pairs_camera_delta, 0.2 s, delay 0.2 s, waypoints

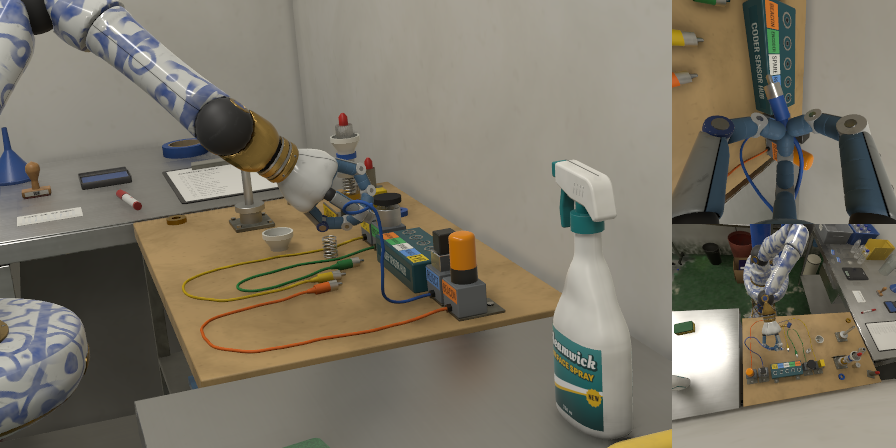R 46 -11 1530, 76 46 46, 65 -56 -51, 0, tips 0 -7 130, 11 5 132, -3 3 129. Base. Camera 535, -9 -96 -28

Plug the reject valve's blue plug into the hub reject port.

position x=+20 y=-15 z=+10 rotation rx=-22.9 ry=-9.1 rz=-21.2 grip=+8 thumb thumb_x=+0 thumb_y=+14 thumb_z=-11 index index_x=-24 index_y=-13 index_z=-21 middle middle_x=+16 middle_y=-10 middle_z=-18 | base forward=+0 left=+0 turn_left=+0.0
